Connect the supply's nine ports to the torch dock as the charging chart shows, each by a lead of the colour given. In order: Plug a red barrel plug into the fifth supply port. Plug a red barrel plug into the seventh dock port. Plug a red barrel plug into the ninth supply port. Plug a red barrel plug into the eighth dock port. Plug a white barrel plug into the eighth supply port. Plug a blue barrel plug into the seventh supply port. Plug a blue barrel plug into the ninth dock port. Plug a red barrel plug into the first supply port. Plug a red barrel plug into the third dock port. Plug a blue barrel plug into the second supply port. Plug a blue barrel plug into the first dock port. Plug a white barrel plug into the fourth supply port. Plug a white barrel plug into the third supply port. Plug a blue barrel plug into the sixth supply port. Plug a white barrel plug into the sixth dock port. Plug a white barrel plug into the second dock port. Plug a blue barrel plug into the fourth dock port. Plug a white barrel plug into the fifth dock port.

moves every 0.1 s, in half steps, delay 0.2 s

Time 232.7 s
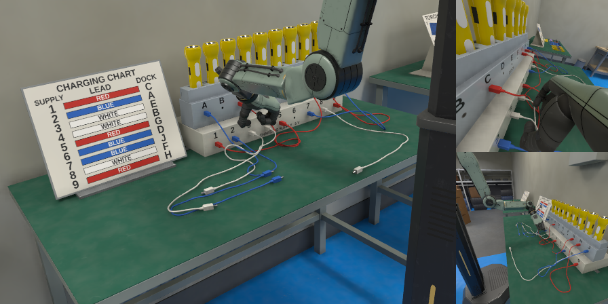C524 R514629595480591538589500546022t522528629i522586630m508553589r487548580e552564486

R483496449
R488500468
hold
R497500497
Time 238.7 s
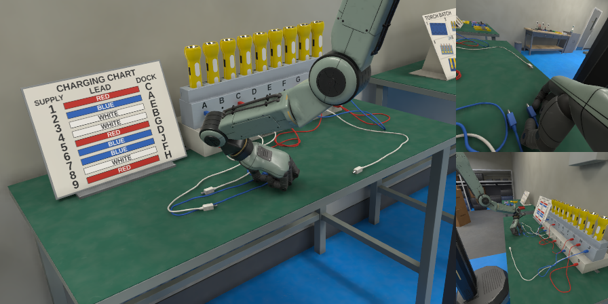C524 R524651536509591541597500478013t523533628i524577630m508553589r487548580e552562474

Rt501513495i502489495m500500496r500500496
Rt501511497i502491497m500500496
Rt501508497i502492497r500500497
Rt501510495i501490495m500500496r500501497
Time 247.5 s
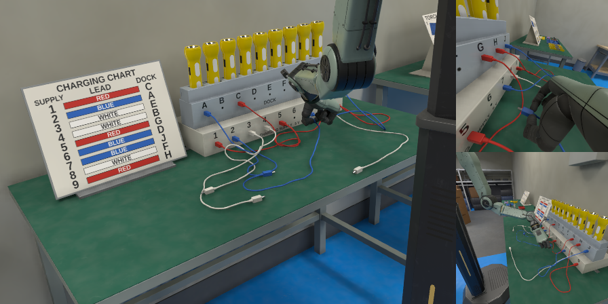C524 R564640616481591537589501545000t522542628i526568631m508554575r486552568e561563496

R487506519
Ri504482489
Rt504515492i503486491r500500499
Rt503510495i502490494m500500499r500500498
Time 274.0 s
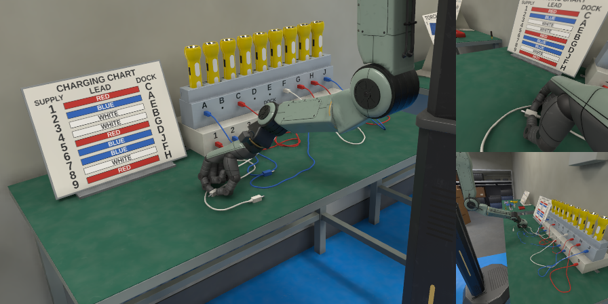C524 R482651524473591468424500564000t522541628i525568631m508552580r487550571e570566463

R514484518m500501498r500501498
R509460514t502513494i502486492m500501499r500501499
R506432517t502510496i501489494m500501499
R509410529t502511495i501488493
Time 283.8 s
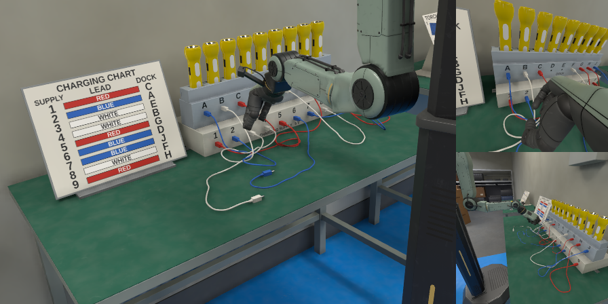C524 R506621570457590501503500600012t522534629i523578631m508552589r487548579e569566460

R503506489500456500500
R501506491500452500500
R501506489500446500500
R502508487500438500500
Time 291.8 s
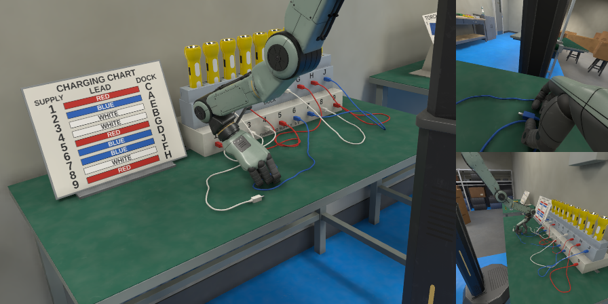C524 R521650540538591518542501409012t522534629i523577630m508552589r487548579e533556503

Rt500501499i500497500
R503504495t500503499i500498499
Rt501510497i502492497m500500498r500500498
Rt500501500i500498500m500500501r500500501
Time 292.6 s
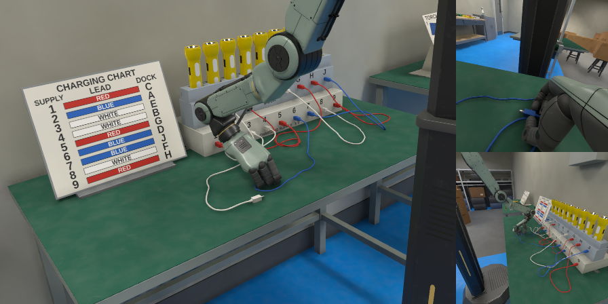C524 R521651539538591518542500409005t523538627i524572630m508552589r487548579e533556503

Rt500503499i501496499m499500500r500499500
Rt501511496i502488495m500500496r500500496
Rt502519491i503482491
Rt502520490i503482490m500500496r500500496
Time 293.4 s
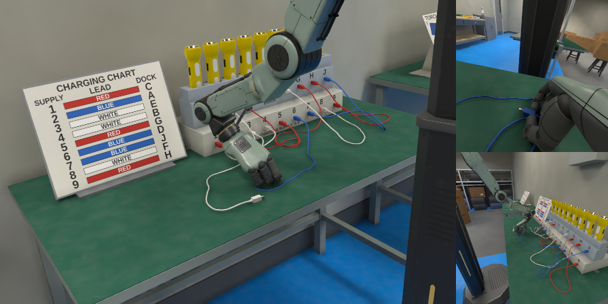C524 R521651539538591518542500409000t523541628i526568630m508552583r487548574e533556503

Rt503521489i504481488r500501497
R500500500m500501497r500501497
R500492500r500501498
R500478500
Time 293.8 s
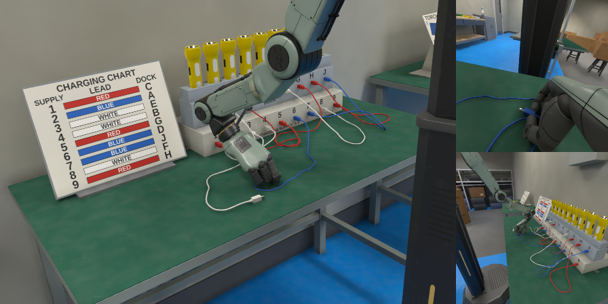C524 R521651539538591518542500409000t522541628i525568630m508552579r487549570e533556503

R500458500i504480488m500501499r500502499
R500462500
R502482499
hold
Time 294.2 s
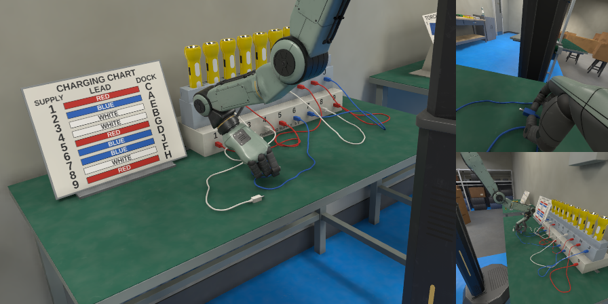C524 R521644539538591518542500409000t522541629i525568631m508554576r487551568e536558500

hold
hold
R504496513500510500500
R507492527500522500500
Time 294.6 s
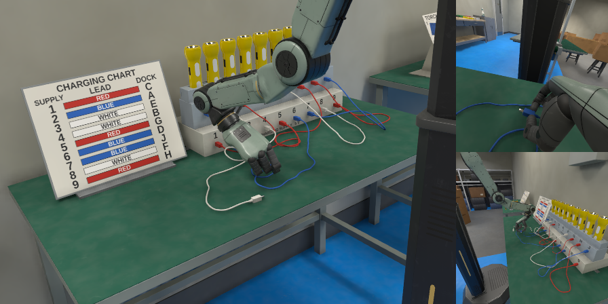C524 R521643540538591518542500409001t522541629i525567631m508554576r487552567e537558499

R508488537500542500500
R509488541500560500500
R508486544500568500500
R508486544500572500500
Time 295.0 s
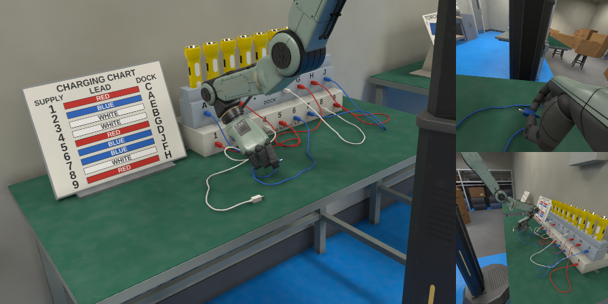C524 R523641545542590509519500402001t522541629i525567631m508554576r487552567e535555506

R510486543501574502500
R510486543501574502500
R510486543501574502500
R510486543501574502500
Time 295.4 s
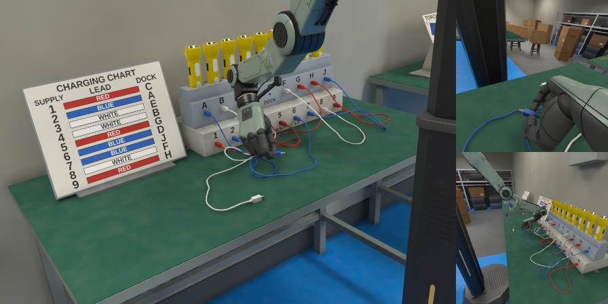C524 R525638554540590485464500407001t522541629i525568631m508554576r487552567e539548523

R508486544501574502500
R509488541501574502500
R510488539500574500500
R509488539500574500500
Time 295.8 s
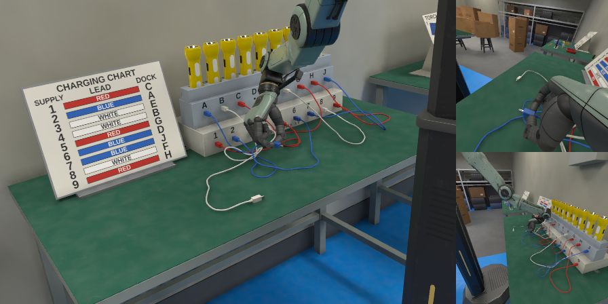C524 R526635563525591466419500441001t522541629i525568631m508554576r487552567e549546530

R508488537503574501500
R508488537503574501500
R507490535502574499500
R507490535502574499500
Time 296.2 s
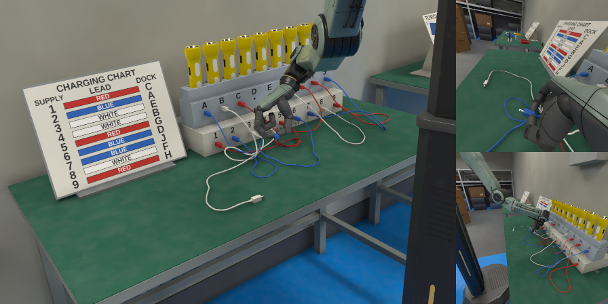C524 R527632571502590457400500495001t522541629i525568631m508554576r487552567e560551523

R507488535502574499500
R507488535502574499500
R505490536503574501500
R503490535503574501500
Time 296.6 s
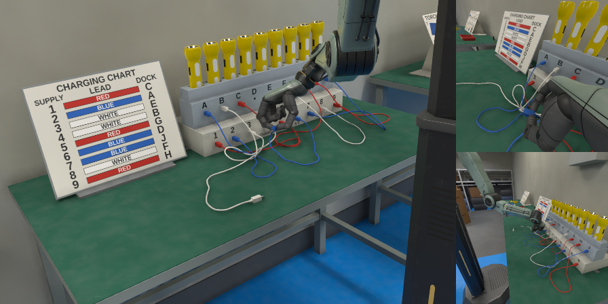C524 R528629581479590463414501550001t522541629i525568631m508554576r487552567e566559509

R502490533502574499500
R502490533501572497500
R499490530502564499500
R499490528504556499500
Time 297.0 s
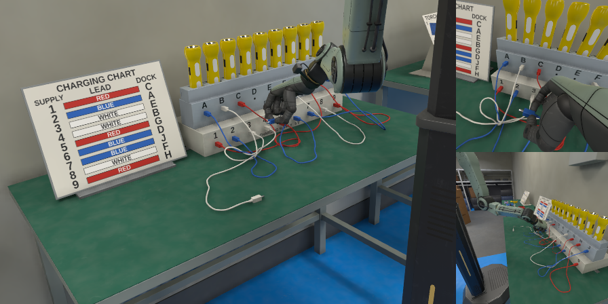C524 R528627590462590480455501589001t522541629i525568631m508554576r487552567e565564493

R497492524503552497500
R499494521501548497500
R497494522501544497500
R496494520501544497500
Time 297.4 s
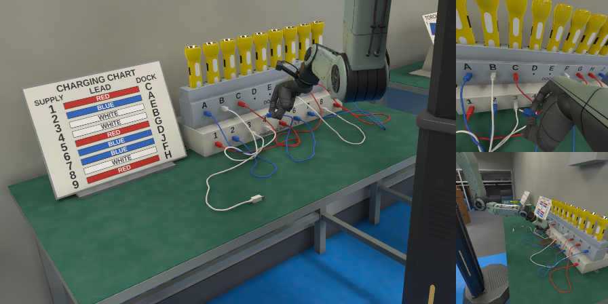C524 R528625597457590497497501600001t522541629i525568631m508554576r487552567e564566483

R496494520501542497500
R497492522501540497500
R495492523502540499500
R493494523502540499500
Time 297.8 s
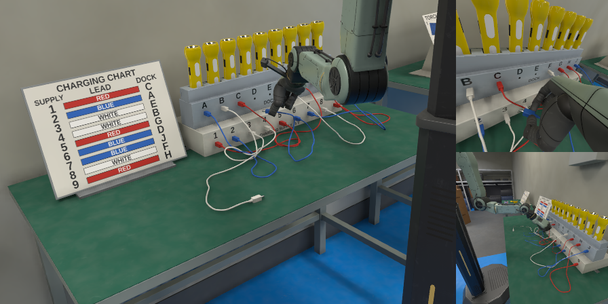C524 R528624602459591510526501597001t522541629i525568631m508554576r487552567e563566481

R494494525501542497500
R492494528499544498500
R491494530500548500500
R490496533499550498500
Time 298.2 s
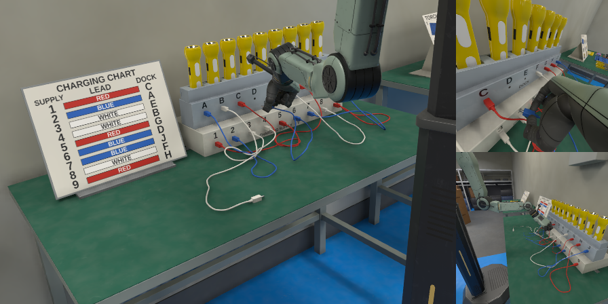C524 R527622608464591523554500584001t522541629i525568631m508554576r487552567e560565485

R486496534499548498500
R482496535500540500500
R481498533500524500500
R484498528
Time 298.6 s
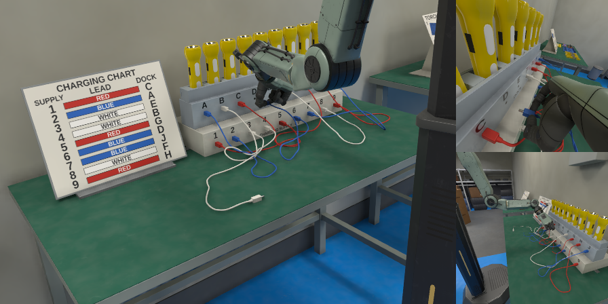C524 R525621615475591534581500559001t522541629i525568631m508554576r487552567e553562497

R492498515499502498500
hold
hold
hold
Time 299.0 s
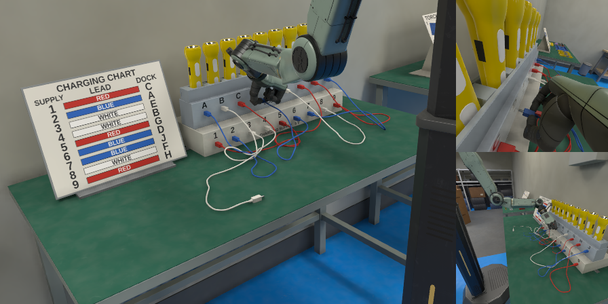C524 R523621621480591537587500549001t522541629i525568631m508554576r487552567e547559505

R494500502497494499500
R491500505494490496500
R494498506495494497500
R496498506
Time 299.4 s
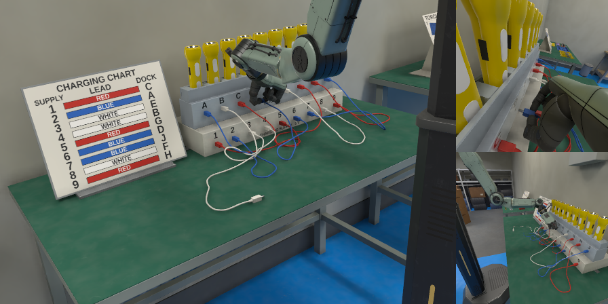C524 R522621621479591535586500552001t522541629i525568631m508554576r487552567e547559505

R496500506
R496500506
R496500506
R496498506
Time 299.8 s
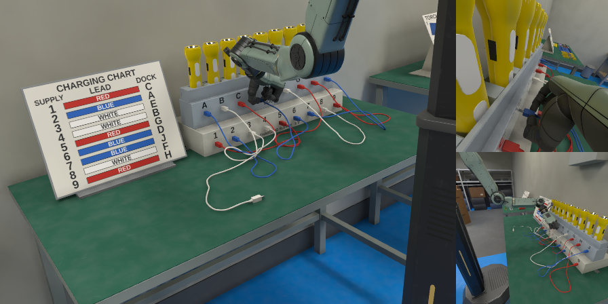C524 R521621623479592533585500553001t522541629i525568631m508554576r487552567e546558508

R496498506
hold
hold
hold
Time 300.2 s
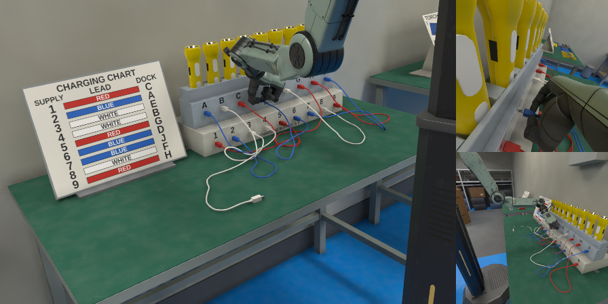C524 R521621623479592533585500553000t521541628i525568631m508554576r487552567e546557508

R501498497
R505498490
R505500490
hold
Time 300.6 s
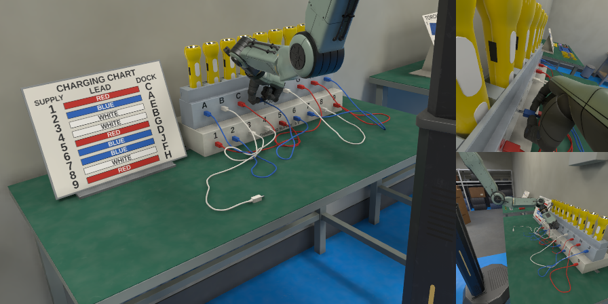C524 R521621623479592533585500553000t521541628i525568631m508554576r487552567e546557508

Rt506521489
hold
hold
R501500504
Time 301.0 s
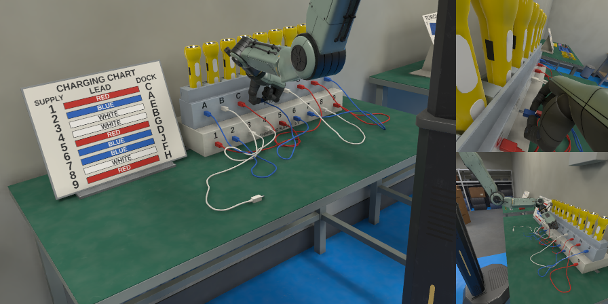C524 R521621622479592533585500553000t521541629i525568631m508554576r487552567e547558507

R502498506
R501498504
R499500503
R497500505
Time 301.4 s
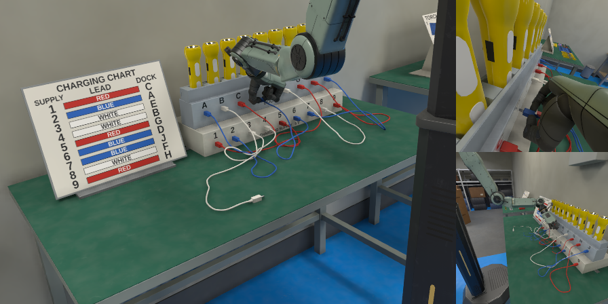C524 R521621623479592533585500553000t523541629i525568631m508554576r487552567e547558507

R496500506
R496500506
R494498508
hold
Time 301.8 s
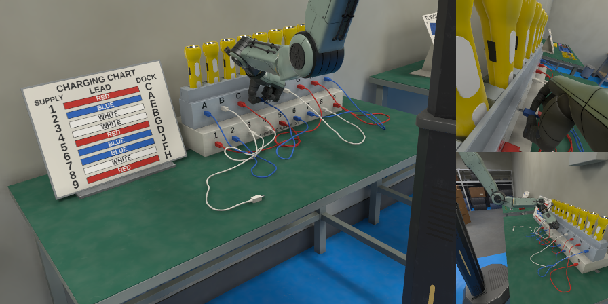C524 R521621623479592533585500553000t523541629i525568631m508554576r487552567e546557508

hold
hold
R499498498
R504498492
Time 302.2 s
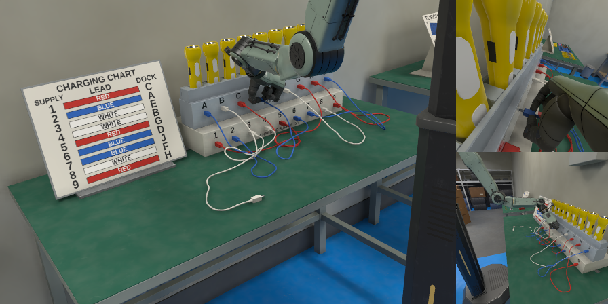C524 R521621623479592533585500553000t522541629i525568631m508554576r487552567e546557509

R506500492
hold
hold
hold
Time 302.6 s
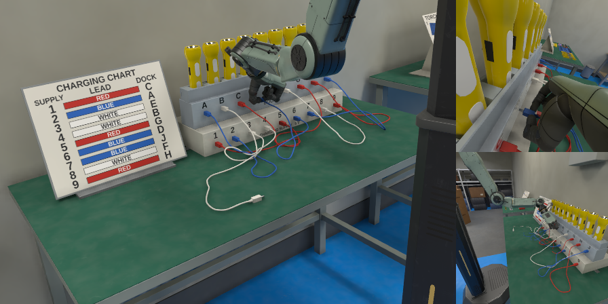C524 R522621622479592533585500553001t523541629i525568631m508554576r487552567e547558507

R496500499
R491500499
hold
R498498501
